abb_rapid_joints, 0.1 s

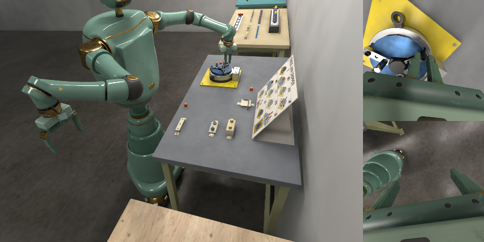R joints 83 17 77 118 38 139 -7, 162 -579 274, 0 0 -100, 0 -100 0, 110. L joints 68 73 -80 79 112 -89 151, 431 530 103, 0 0 -100, 88 48 0, 16. Torso joints 417. Base. Camera 855 -909 805, -40 67 -63, 89 44 -10
T_ROB_R: MoveAbsJ [83.3,17.3,77.3,117.8,38.3,139.2,-7.1], vmax, fine, tool0;
T_ROB_R: g_MoveTo 110.0;
T_ROB_L: MoveAbsJ [68.4,73.0,-80.3,79.1,111.7,-88.6,150.7], vmax, fine, tool0;
T_ROB_L: g_MoveTo 15.7;
Set_torso [417.5];
Set_base [0.0,0.0,0.0];

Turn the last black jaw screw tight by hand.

T_ROB_L: MoveAbsJ [67.9,72.8,-79.6,78.9,111.6,-88.9,143.3], vmax, fine, tool0;
T_ROB_L: g_MoveTo 0.0;
Set_base [0.0,0.1,0.0];
